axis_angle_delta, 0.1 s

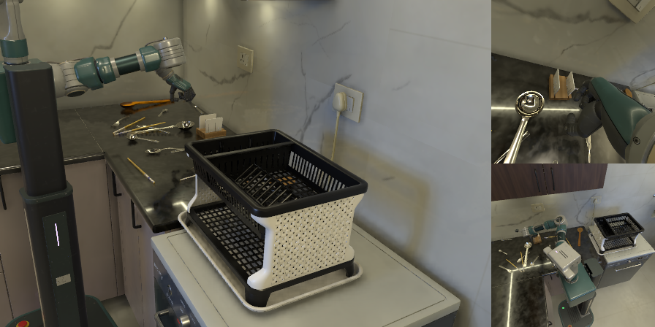R 212 -682 162, 11 -6 -99, -55 -83 0, 17, tips 16 24 106, 17 67 107, 6 44 73, -10 40 65, -21 39 59. Base. Camera -1504 310 761, 71 -57 -41, -61 -79 4

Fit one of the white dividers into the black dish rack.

position: -1.7 -3.2 -0.9; rotation: -0.06 -0.06 -1.00 15.6; gripper: 1.5; thumb: 0.1 0.3 0.0; index: 0.0 -0.1 0.0; middle: 0.0 0.0 0.0; ring: 0.0 0.0 0.0; little: 0.0 0.0 0.1
base: 0.0 0.0 0.0
